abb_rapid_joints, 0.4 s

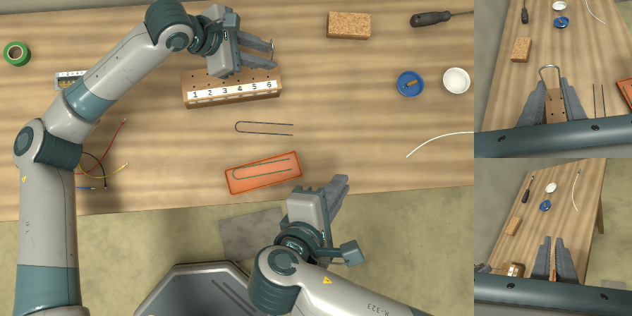R joints 106 0 -96 110 58 -99 -25, 608 111 260, 75 -5 -66, -49 -71 -51, 9. L joints 52 54 -31 88 83 -72 -23, 747 389 166, 53 -47 -70, -66 -75 0, 29. Torso joints 708. Camera 446 222 956, 11 9 -99, 65 -76 0
T_ROB_R: MoveAbsJ [105.9,-0.3,-95.6,109.9,58.0,-99.1,-25.1], vmax, fine, tool0;
T_ROB_R: g_MoveTo 9.1;
T_ROB_L: MoveAbsJ [51.8,53.8,-31.3,88.0,83.1,-71.5,-23.1], vmax, fine, tool0;
T_ROB_L: g_MoveTo 28.6;
Set_torso [707.8];

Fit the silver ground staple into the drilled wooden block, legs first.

T_ROB_R: g_MoveTo 9.5;
T_ROB_L: MoveAbsJ [51.0,53.8,-31.4,88.2,82.6,-70.7,-22.7], vmax, fine, tool0;
T_ROB_L: g_MoveTo 0.0;
